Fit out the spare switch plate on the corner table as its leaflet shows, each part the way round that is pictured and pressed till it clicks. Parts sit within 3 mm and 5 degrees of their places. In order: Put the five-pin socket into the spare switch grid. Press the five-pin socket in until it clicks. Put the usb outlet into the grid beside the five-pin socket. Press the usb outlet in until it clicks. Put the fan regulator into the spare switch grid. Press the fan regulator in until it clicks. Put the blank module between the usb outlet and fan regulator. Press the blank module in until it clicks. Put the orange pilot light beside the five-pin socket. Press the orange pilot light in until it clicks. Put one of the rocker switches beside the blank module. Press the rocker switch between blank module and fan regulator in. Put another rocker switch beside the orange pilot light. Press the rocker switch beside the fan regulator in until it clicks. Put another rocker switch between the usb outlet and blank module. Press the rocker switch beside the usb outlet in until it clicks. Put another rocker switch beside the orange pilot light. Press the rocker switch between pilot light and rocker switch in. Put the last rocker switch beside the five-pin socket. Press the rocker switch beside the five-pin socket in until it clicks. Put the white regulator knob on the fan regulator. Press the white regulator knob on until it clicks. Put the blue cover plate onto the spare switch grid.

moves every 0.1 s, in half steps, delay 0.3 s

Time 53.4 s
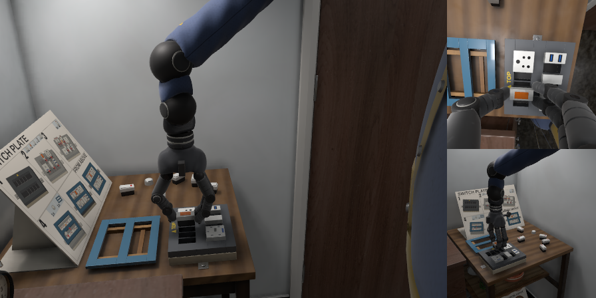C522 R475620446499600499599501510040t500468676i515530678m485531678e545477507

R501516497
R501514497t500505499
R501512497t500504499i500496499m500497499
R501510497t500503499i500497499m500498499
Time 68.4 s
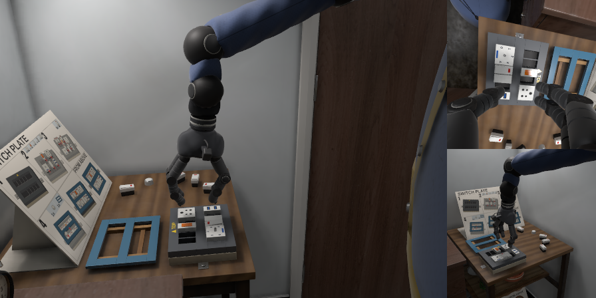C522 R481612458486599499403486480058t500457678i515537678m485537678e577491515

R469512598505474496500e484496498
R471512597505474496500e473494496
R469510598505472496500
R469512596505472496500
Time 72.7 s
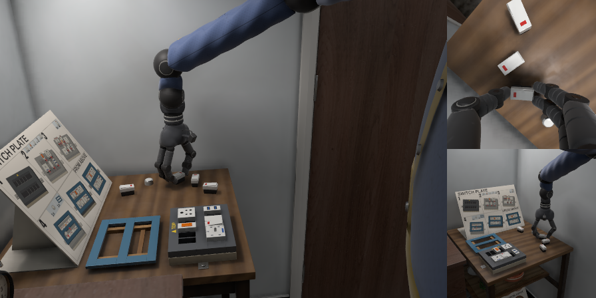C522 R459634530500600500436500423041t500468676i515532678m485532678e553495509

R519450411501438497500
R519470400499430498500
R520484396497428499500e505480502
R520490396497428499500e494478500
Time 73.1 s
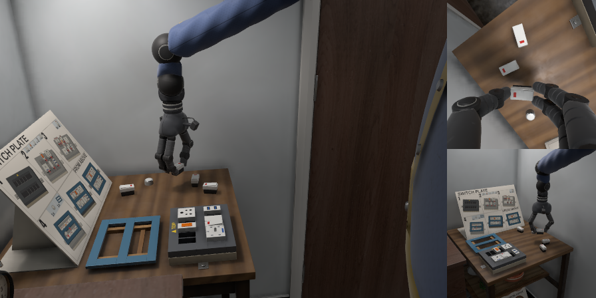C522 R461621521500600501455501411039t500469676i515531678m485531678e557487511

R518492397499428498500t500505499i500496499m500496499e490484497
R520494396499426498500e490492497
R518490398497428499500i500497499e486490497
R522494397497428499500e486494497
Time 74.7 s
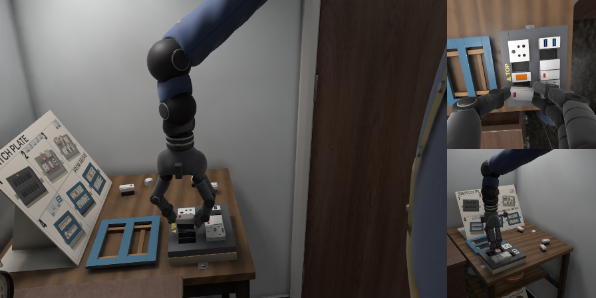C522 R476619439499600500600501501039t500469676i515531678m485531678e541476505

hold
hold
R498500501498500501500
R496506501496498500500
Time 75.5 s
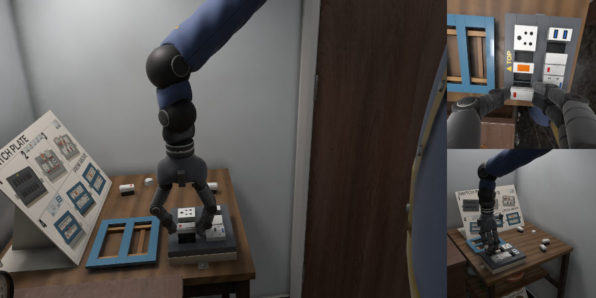C522 R476621435500600498599500512039t500469676i515531678m485531678e538477504

R501510497
R503510497
hold
hold
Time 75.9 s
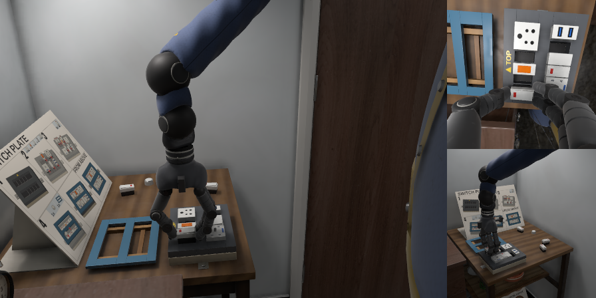C522 R476625435500600497599500512039t500469676i515531678m485531678e538479503

hold
Rt500503500i500498500m500497500
Rt500499500i500499500m500499500
Rt500498500i500502500m500501500
Rt500497500i500503500m500503500
R499498498
hold
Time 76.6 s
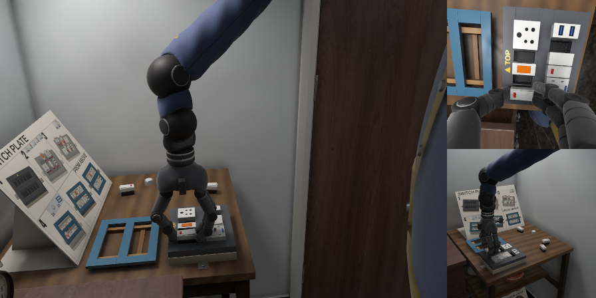C522 R476626435500600497599500512040t500468676i515531678m485531678e538480503

R501492497t500499500
R501486497t500499500
R501478497t500499500i500501500
R504470499t500499500
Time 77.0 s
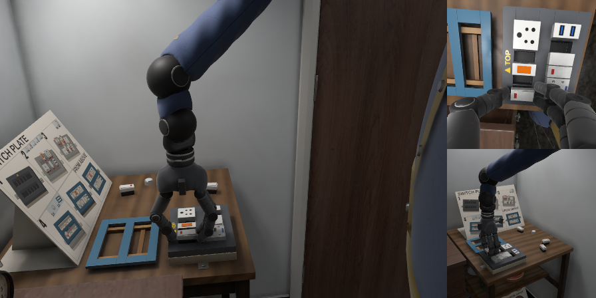C522 R476626435500600497599500512046t500466676i515533678m485534678e538480503

R513468499502500493500
R526472501505500485500
R534480500505500481500
R537490501507500480500e468484484
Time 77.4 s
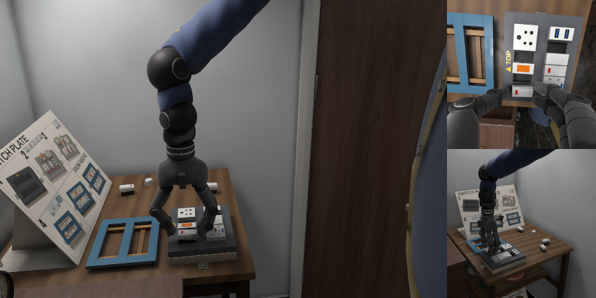C522 R477621435500600497599500512047t500465676i515534678m485534678e539478504

R530498499504502483500
R514506499503500490500
R504512499
R501516497
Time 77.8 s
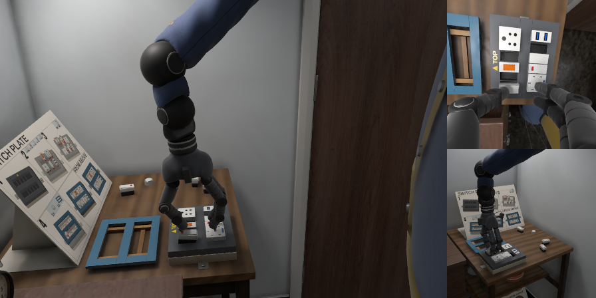C522 R484618436512599501599488511047t500464676i515534678m485534678e535474502

R503520497
R503520497t500499501
R505524496t500498501
R506524498
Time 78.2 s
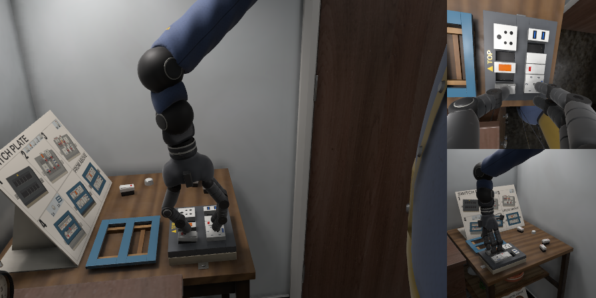C522 R485621436514599502598485511047t500465676i515534678m485534678e532475501

R507520497t500498502
R507520497
Rt500496503
hold
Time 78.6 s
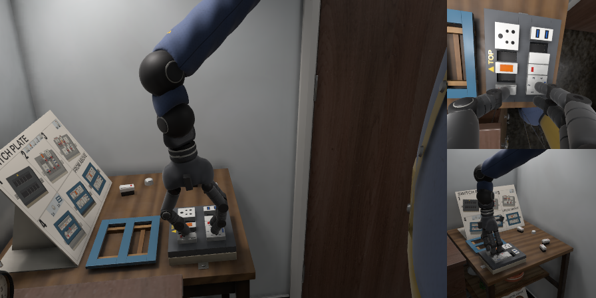C522 R484622436513599501599487511046t500466675i515534678m485534678e533477501

Rt500495503i500499501
R510506498t500491503i500502501m500503500
R510484498t500490503i500503501
R495460510t500491502i500502500m500502500
R471438531501498497500t500497500e504454500
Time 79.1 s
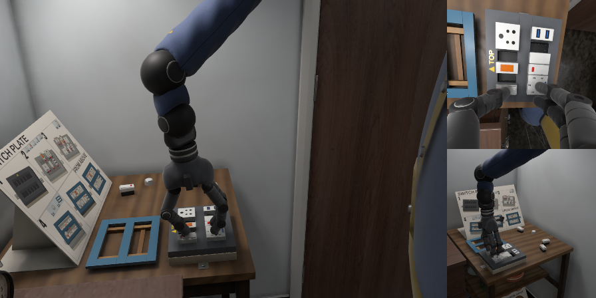C522 R484622436512599501599488511045t500467675i515535678m485534678e533477501

R451442551500496500500t500503499
R440466566499494503500
R434492577499494503500t500503499
R432504578500494504500e497498499
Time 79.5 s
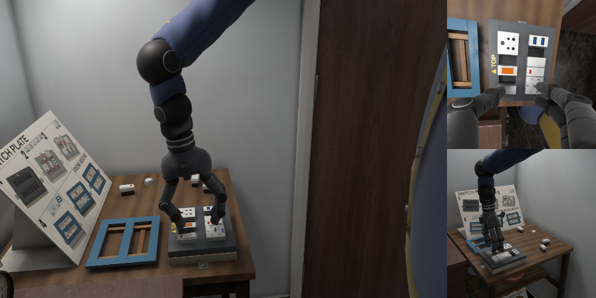C522 R482616439514599502598486512057t500457678i515537678m485537678e534472502

R431508576500492506500
R430508579500492506500
R432510578500494506500
R432510578500494506500
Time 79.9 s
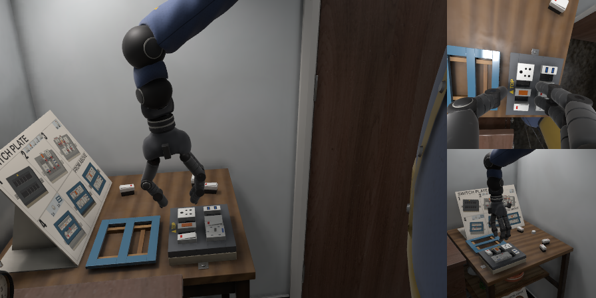C522 R469612455512599501598488516053t500461677i515537678m485537678e535469502

R433512575500494506500e476514488
R431512576500494506500e467512483
R431512576500494506500
R432512578503492507500
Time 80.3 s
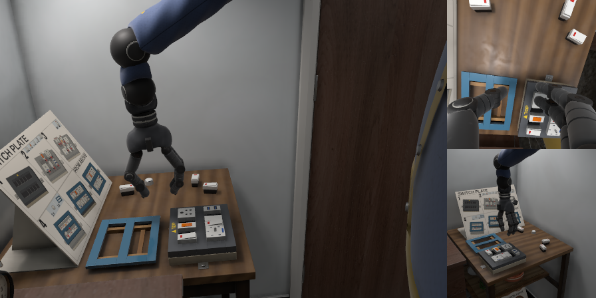C522 R456615470509600500597491520053t500461677i515537678m485537678e533470501

R432512578503492507500
R432512578500494506500
R436512572500494506500e463552478
R442510566502494506500e465554475
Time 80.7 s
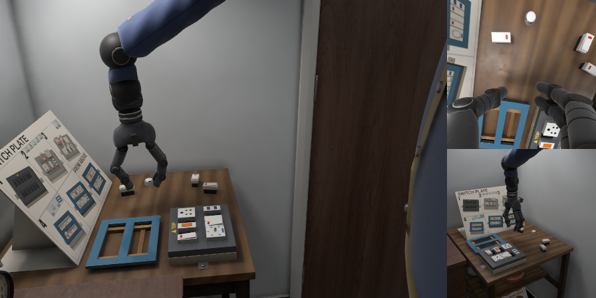C522 R439618489505600500596495526053t500461677i515537678m485537678e526472497

R453510555502496506500e466540473
R463504538502496506500
R480500521
R494498507
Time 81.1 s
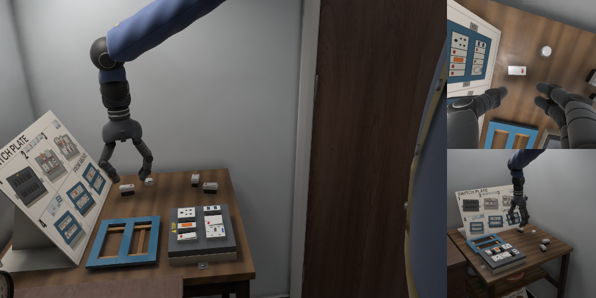C522 R425622505502600499595498530053t500461677i515537678m485537678e518480493

hold
hold
hold
hold
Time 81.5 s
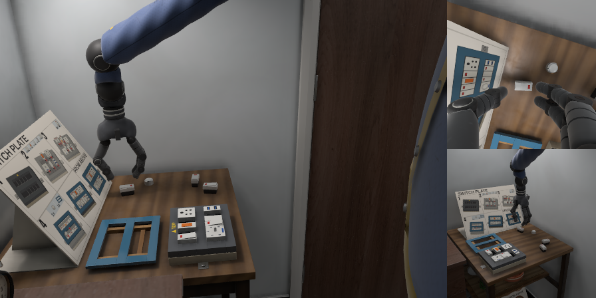C522 R420623511500600500595500532053t500461677i515537678m485537678e515482490

hold
R502498495
hold
hold
hold
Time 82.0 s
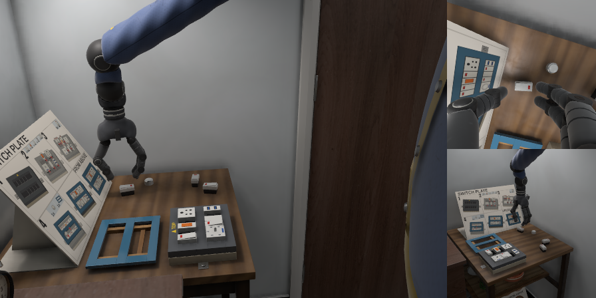C522 R420623511500600500595500532053t500461677i515537678m485537678e515482490

R506510500
R509524501
R508534499
R504532499
R503530497
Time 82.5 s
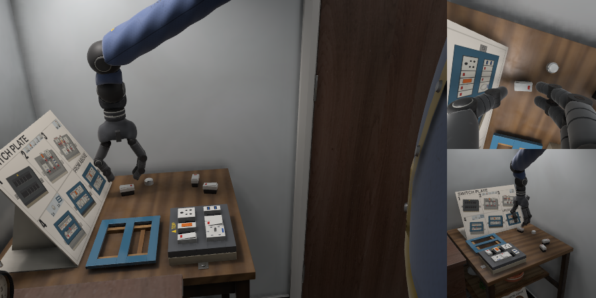C522 R421625511500600500595500532053t500461677i515537678m485537678e515483490

R503526497
R501516497
R501508497
hold
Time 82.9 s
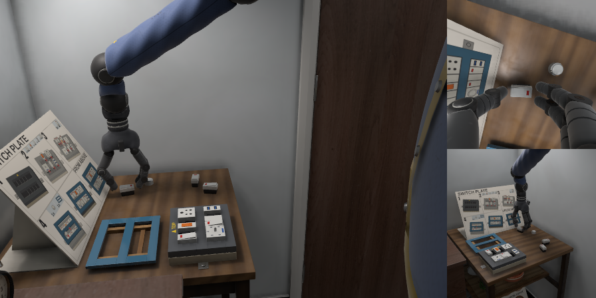C522 R421632511500600500595500532053t500461677i515537678m485537678e514488489

hold
hold
R500496496t500506500i500494500m500495500
R500496496502502499500
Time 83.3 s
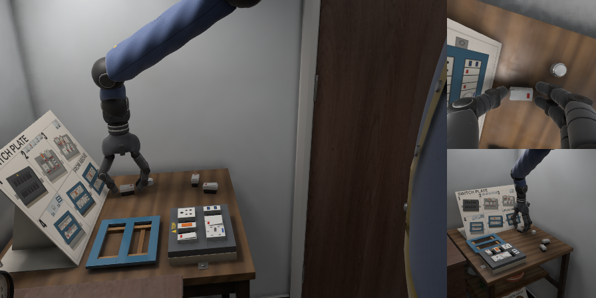C522 R421634511500600500595500532053t500461677i515537678m485537678e514490489

Rt500506500m500495500
Rt500503499i500498499
Rt500506498i500495499m500495499
Rt500507498i500494499m500494499
hold
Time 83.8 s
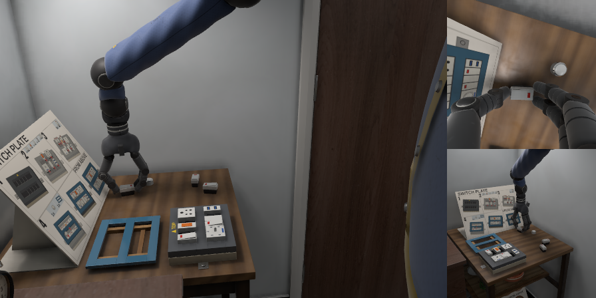C522 R421634511500600501595500531043t500467677i515532678m485532678e513490488

R501492497
R501470497t500507499m500495499
R507446495500504500500
R523432482498528501500t500506499
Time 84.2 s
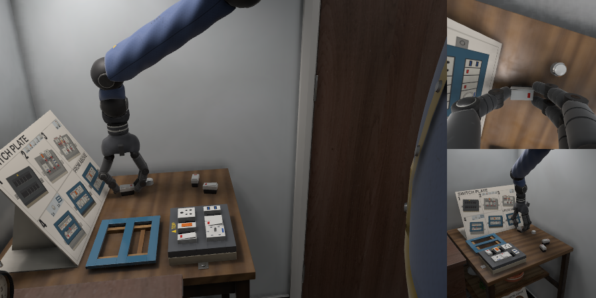C522 R421634511500600501595500531040t500468676i515530678m485531678e513490488

R542436469498554501500t500504499i500496499m500496499
R554454462500570500500t500503499i500497499m500497499
R556474457500574500500t500502499i500498499m500498499
R557488454497576499500i500499500e550516528
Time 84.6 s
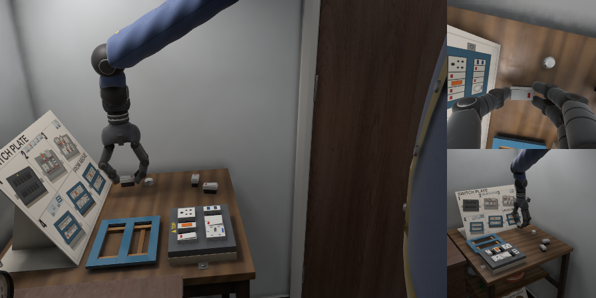C522 R424624509500600500598500518039t500469677i515530678m485531678e518484492

R556490457497578499500t500504499i500498499e548512524
R554490457497576499500t500507499i500496499m500495499
R556492457500576500500i500495499
R558492456500576500500
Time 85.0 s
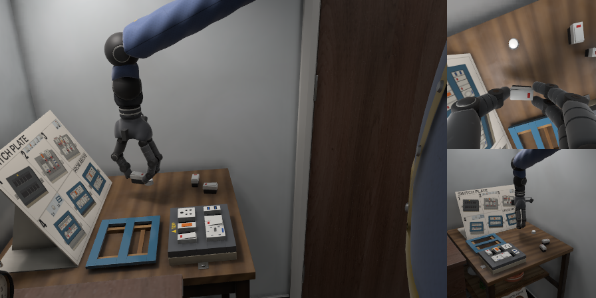C522 R436619500499600500594501465041t500468676i515531678m485531678e532484501

R556492457498576501500
R556492457497576499500t500505498i500496499m500496499
R556494457497578499500t500504499e542518514
R554494456497576499500t500503499i500497500m500497500e537514511
